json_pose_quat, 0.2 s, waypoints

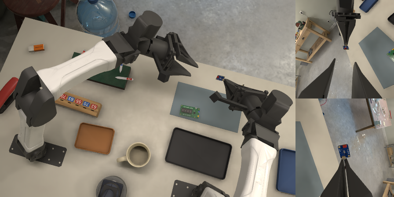R 431 -267 168, 76 30 -57, 62 -10 78, 4. L 415 -143 229, 12 -90 -41, -51 30 -81, 36. Camera 115 -81 943, 24 5 -97, 27 -96 1
{"right": {"position": [0.431, -0.267, 0.168], "rotation": [0.197, 0.611, 0.643, 0.418], "gripper": 0.004}, "left": {"position": [0.415, -0.143, 0.229], "rotation": [0.092, 0.254, -0.801, 0.535], "gripper": 0.036}}

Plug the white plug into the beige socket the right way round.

{"right": {"position": [0.437, -0.274, 0.155], "rotation": [0.190, 0.600, 0.692, 0.353], "gripper": 0.000}, "left": {"position": [0.423, -0.106, 0.218], "rotation": [0.137, 0.286, -0.811, 0.492]}}
